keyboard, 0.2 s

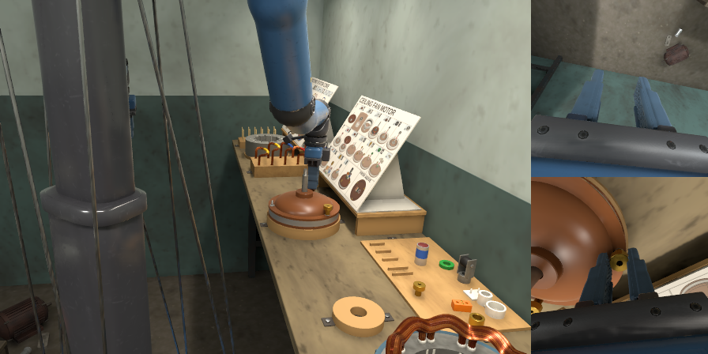R 156 427 1219, 0 100 0, 24 0 97, 23. L -443 298 1288, -5 97 25, -98 -1 -19, 40. Base. Camera 515, 1 32 95, 100 -2 0

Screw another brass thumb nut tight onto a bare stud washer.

R> e26 x9
